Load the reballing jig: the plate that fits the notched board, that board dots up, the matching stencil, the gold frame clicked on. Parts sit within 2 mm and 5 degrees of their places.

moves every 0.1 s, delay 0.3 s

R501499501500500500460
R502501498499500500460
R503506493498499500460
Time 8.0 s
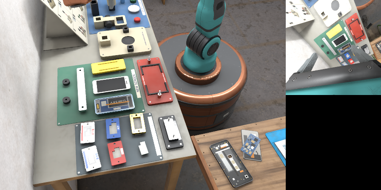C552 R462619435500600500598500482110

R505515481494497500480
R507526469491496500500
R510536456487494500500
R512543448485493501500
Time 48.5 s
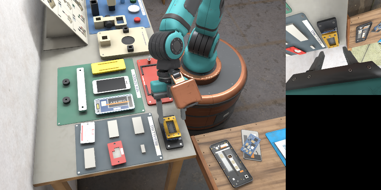C552 R524676366510581442598500517060

R499485510
hold
hold
hold
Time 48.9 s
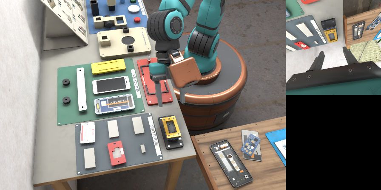C552 R522664373510581442598500517060

hold
hold
hold
hold
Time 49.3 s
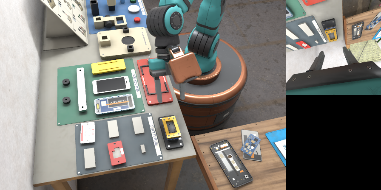C552 R522663374510581442598500517060

hold
hold
hold
hold
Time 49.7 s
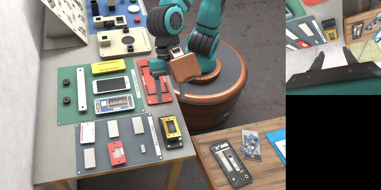C552 R522663374510581442598500517060

hold
hold
hold
hold
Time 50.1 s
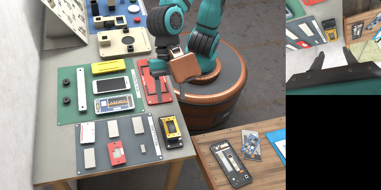C552 R522663374510581442598500517060

done
